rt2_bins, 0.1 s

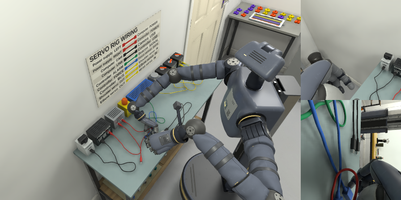R 511 -1 13, -7 67 -74, -99 -11 0, 14, tips 14 26 124, 15 67 126, 6 44 74, -10 40 66, -22 39 59. L 500 261 382, 22 -41 -88, -91 -42 -3, 9, tips 16 -30 124, 15 -64 125, 6 -43 74, -10 -40 66, -22 -39 59. Base. Camera 493 768 1172, 3 -68 -73, -100 -4 0

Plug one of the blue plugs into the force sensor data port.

0 128 128 128 128 128 128 234 128 128 128 128 128 128 128 128 128 128 128 128 128 128 128 128 128 128 128 128 128 231 128 128 128 128 128 128 128 128 128 128 128 128 128 128 128 128 128 128
